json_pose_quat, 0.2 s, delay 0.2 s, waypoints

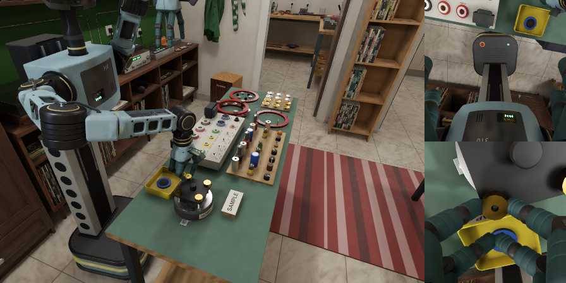R 496 -187 104, 0 0 -100, -45 -89 0, 17, tips 19 -17 130, 19 17 131, -19 5 127, -19 -6 127. L 412 0 510, 0 0 -100, 0 -100 0, 112, tips 19 66 131, 19 -66 131, -19 -66 131, -19 66 131. Base. Camera 703 -811 680, -14 82 -56, 98 19 3
{"right": {"position": [0.496, -0.187, 0.104], "rotation": [0.001, -0.972, 0.234, 0.001], "gripper": 0.017, "thumb": [0.019, -0.017, 0.130], "index": [0.019, 0.017, 0.131], "middle": [-0.019, 0.005, 0.127], "ring": [-0.019, -0.006, 0.127]}, "left": {"position": [0.412, 0.000, 0.510], "rotation": [0.001, -1.000, 0.000, 0.000], "gripper": 0.112, "thumb": [0.019, 0.066, 0.131], "index": [0.019, -0.066, 0.131], "middle": [-0.019, -0.066, 0.131], "ring": [-0.019, 0.066, 0.131]}, "base": [0.000, 0.000, 0.000]}

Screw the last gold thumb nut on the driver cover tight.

{"right": {"position": [0.514, -0.177, 0.104], "rotation": [0.001, -0.694, 0.720, -0.002], "gripper": 0.002, "thumb": [0.019, -0.003, 0.125], "index": [0.019, -0.006, 0.121], "middle": [-0.019, -0.004, 0.122], "ring": [-0.019, 0.004, 0.122]}, "left": {"position": [0.411, 0.000, 0.510]}}
